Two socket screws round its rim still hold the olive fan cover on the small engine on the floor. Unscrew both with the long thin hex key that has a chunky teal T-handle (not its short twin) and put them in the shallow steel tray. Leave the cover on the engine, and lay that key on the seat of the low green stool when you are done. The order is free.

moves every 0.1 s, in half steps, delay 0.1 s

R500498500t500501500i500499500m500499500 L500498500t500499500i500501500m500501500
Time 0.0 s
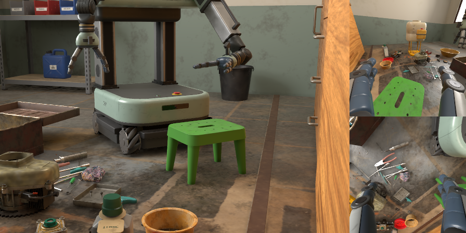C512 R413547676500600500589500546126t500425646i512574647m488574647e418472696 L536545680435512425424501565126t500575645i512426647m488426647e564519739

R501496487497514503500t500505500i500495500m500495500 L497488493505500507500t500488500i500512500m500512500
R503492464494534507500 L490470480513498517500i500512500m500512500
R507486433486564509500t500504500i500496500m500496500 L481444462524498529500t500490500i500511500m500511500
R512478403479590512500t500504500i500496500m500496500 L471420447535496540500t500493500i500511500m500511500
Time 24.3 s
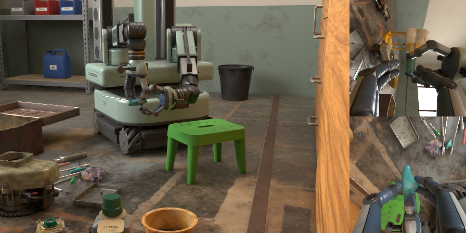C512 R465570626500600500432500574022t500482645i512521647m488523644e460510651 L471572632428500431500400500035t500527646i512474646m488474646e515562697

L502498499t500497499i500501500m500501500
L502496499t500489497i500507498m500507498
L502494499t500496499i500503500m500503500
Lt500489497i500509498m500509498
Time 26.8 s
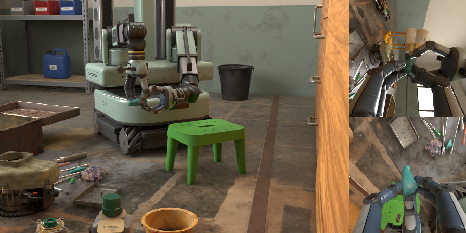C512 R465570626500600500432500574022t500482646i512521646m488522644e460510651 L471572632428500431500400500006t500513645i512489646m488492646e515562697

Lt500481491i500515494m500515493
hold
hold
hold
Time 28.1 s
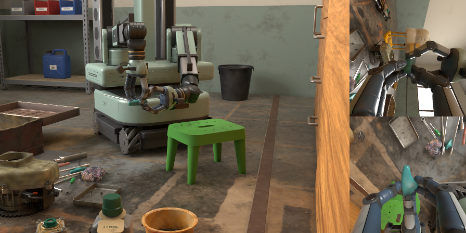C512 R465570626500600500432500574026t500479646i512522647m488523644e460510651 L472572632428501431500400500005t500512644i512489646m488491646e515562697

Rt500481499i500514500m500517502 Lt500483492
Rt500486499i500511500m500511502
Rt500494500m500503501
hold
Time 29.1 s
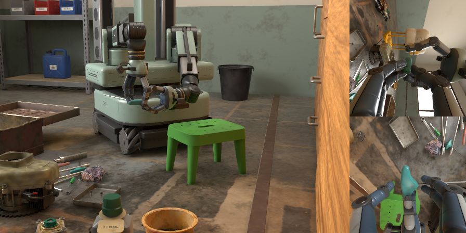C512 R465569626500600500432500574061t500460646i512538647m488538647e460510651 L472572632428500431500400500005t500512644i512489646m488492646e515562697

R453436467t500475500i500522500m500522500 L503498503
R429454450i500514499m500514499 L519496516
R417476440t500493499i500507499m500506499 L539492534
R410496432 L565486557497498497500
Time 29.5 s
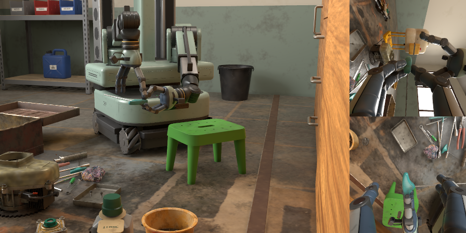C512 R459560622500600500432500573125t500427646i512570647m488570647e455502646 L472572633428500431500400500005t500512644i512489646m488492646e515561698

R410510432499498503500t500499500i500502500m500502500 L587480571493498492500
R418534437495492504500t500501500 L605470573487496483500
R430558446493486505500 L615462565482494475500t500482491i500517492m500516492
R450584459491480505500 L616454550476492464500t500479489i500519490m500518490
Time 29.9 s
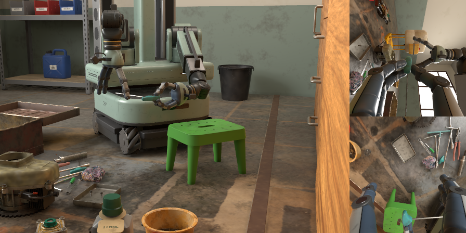C512 R443563609500600499430500572126t500425646i512574647m488574647e441505634 L487568644429501430494400504005t500512644i512489646m488492646e528556711

R467600470488478507500 L614450535470490456500t500476487i500521489m500520489
R483608479486476508500 L610448524466488451500t500475486i500522488m500521488
R489612483486474509500 L608448519465488449500
R492612486488474509500 L605448516464488450500i500522489
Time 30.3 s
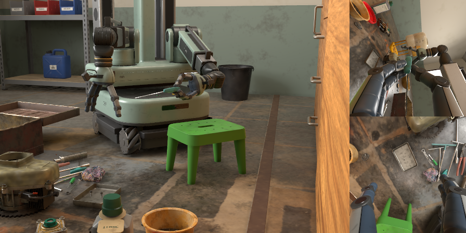C512 R438579604497600493422502563126t500425646i512574647m488574647e439520634 L506561650434506425469407519004t500512644i512489646m488492646e540547719

R492614486488472509500 L604448514464488452500
R492614486488472507500 L604450514464486452500
R492614486486472508500 L605450516466486451500
R492614486486474508500 L605450516465486449500
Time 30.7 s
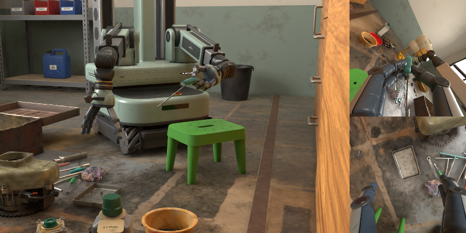C512 R436596602494599487414501551126t500425646i512574647m488574647e439532634 L521553652441508420446422532004t500512644i512489646m488492646e547542723

R492612486486474508500 L605448516465486449500
R493606488488476507500 L604448514464488450500
R494594490490478506500 L605450516464488452500
R495576491491482505500 L605450516464488452500
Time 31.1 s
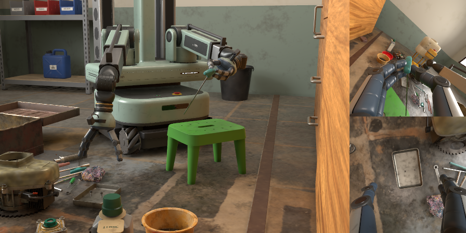C512 R435617599492597478407501536126t500425646i512574647m488574647e439552637 L541544655450508413422452540004t500512644i512489646m488492646e559534729

R495556493493486505500 L602452514466486451500
R497532497 L595454513467488453500
R499514498 L586458512471488458500t500481491i500518491m500518491
L571466511476490466500t500484493i500516492m500515492
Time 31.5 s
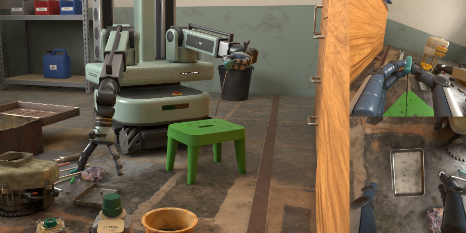C512 R434625598492596474404500529126t500425646i512574647m488574647e439559637 L556537657457504410411479541004t500512644i512489646m488492646e566531731

R500500500 L552474508483492477500
L532484505488496485500
hold
hold
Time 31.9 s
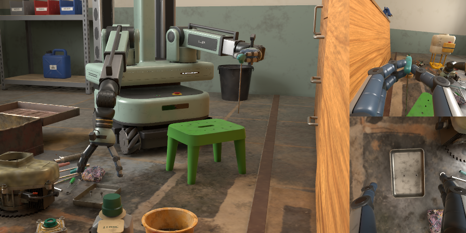C512 R434626598492596474404500529126t500425646i512574647m488574647e439559637 L566533658462500408408500538005t500513644i512489646m488492646e573530733

L500498500500500500500
hold
hold
R498512494t500503501i500497501m500497501
R496528489t500514504i500489503m500489503
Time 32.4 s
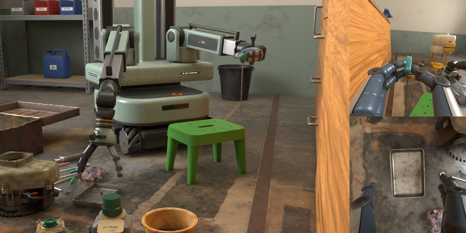C512 R434626597492596474404500529126t500425646i512574647m488574647e439560637 L566533658462500408408500538005t500513644i512489646m488492646e573529733

R495552481500502500500t500505502i500496501m500496501
R493566475t500515504i500488503m500488503
R493572477t500499500i500501500m500501500
R494568483t500511502i500492502m500492502
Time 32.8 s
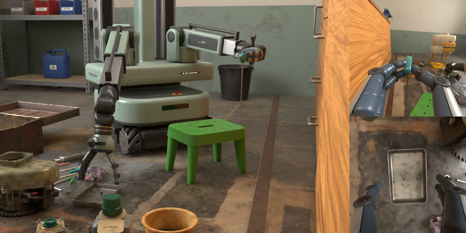C512 R434633595492596474404500529114t500435649i512567649m488566649e438565634 L566533658462500408408500538005t500513644i512489646m488492646e573529733

R496556491t500494497i500504498m500504498
R499542496t500506500i500494500m500495500
R499526498t500490496i500507497m500507497
Rt500491496
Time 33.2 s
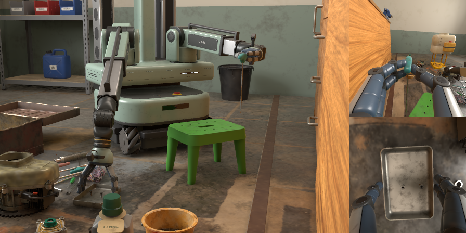C512 R433644593492596474405500530108t500438649i512563649m488563649e437575631 L566533658462500408408500538005t500513644i512489646m488492646e573529733

Rt500490496i500507497
Rt500497499i500503499
hold
hold
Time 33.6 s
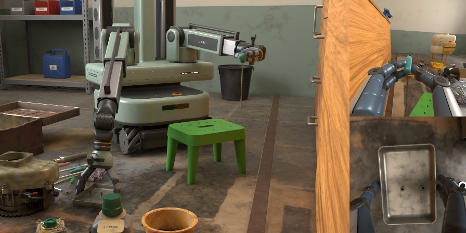C512 R433645593492596474405500530124t500428645i512570647m488570647e438576631 L566533658462500408408500538005t500513644i512489646m488492646e573529733

Rt500507500i500495500m500496499
Rt500506500m500496500
Rt500505500i500495500m500496500
Rt500502500i500495500m500495500
Rt500502500i500495500
Rt500502500i500495500m500495500
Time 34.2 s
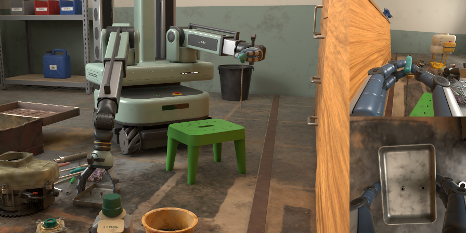C512 R433645593492596474405500530110t500435646i512563647m488563647e438576631 L566533658462500408408500538005t500513644i512489646m488492646e573529733

Rt500503500i500502500m500495500
Rt500498500m500495500
Rt500506502i500494501m500496501
Rt500514503i500487502m500491502
Rt500521502i500483501m500486502
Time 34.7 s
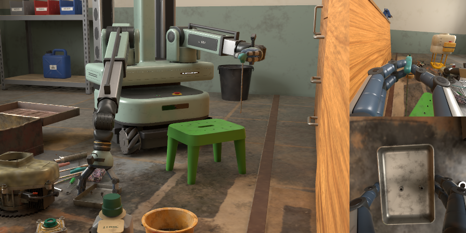C512 R433645593492596474405500530107t500436646i512560647m488560647e438576631 L566533658462500408408500538005t500513644i512489646m488492646e573529733

Rm500485502
Rt500519501i500484501m500484501
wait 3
R500496500
R500492500
R500486500
R500480500
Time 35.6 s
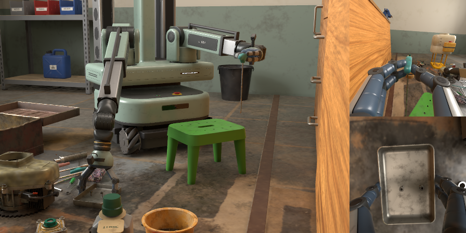C512 R433645593492596474405500530104t500438646i512559647m488559647e438576631 L566533658462500408408500538005t500513644i512489646m488492646e573529733

R500472500
R500466500
R500462500
R500462500
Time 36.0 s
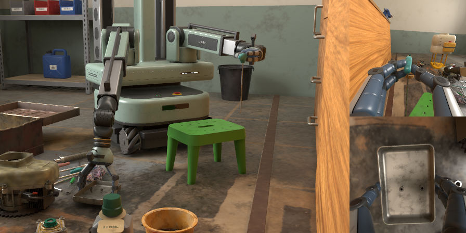C512 R433641593492596474405500530104t500438646i512559647m488559647e438572632 L566533658462500408408500538005t500513644i512489646m488492646e573529733

R500466500
R501474502
R500482500
hold
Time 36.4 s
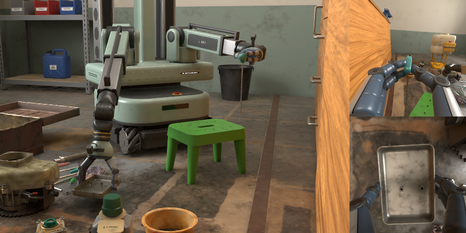C512 R433636593492596474405500530104t500438646i512559647m488559647e438568632 L566533658462500408408500538005t500513644i512489646m488492646e573529733

hold
hold
hold
R503492503 Lt500484493i500517491
R507484508500498500500
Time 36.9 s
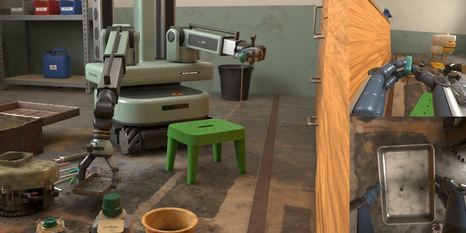C512 R433635593492596474405500530104t500438646i512559647m488559647e438567632 L566533658462500408408500538005t500513644i512489646m488492646e573529733

R518470513500494500500
R527456520500492500500
R539438528500488500500
R548424535500486500500
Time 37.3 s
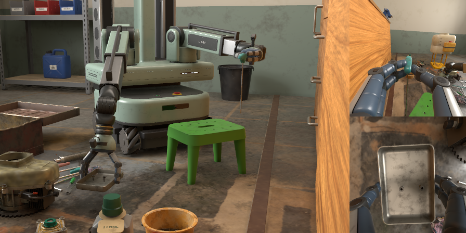C512 R436630595492596474404500527104t500438646i512559647m488559647e439564634 L566533658462500408408500538005t500513645i512490645m488492646e573529733

R556410541500482500500
R560402545500482500500
R565396548500480500500
R566394550500480500500
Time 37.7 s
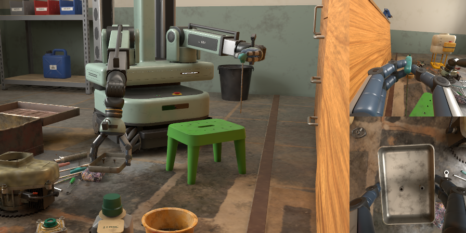C512 R446614603495596473401500516104t500438646i512559647m488559647e447548643 L566533658462500408408500538005t500513645i512490645m488492646e573530733

R568394549500480500500
R569394551502480499500
R572400554502478499500
R578408558502476499500
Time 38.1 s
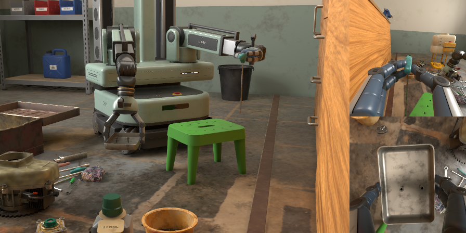C512 R456598610498596473400499506104t500438646i512559647m488559647e453538650 L566533658462500408408500538005t500513645i512490645m488492646e573530733

R587422565499476498500
R593438569499474498500
R597456574500474500500
R600472577502472499500
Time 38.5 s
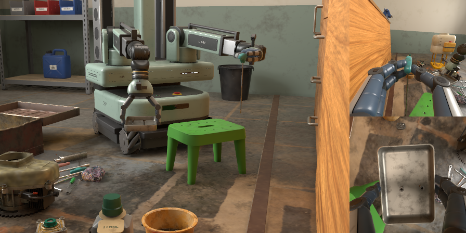C512 R472585622503596472401500490104t500438646i512559647m488559647e464525663 L566533658462500408408500538005t500513645i512490645m488492646e573530733

R604484580502472499500
R605494580502472499500
R605500580500474500500
R605502580500474500500
